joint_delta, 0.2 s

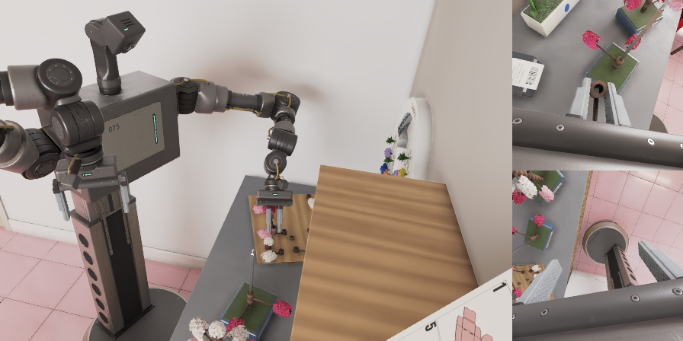R joints 154 41 -118 130 -74 47 -150, 362 -282 540, 0 0 -100, -60 -80 0, 110. L joints 72 55 -85 120 -44 -18 -90, 524 189 257, 41 -53 -74, -79 -61 0, 21. Torso joints 830. Base. Camera 1014 -626 1086, -48 69 -54, 80 60 5

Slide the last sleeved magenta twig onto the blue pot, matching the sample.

R501500500499499502498500 L565425495441461616448497 T499 B500500500
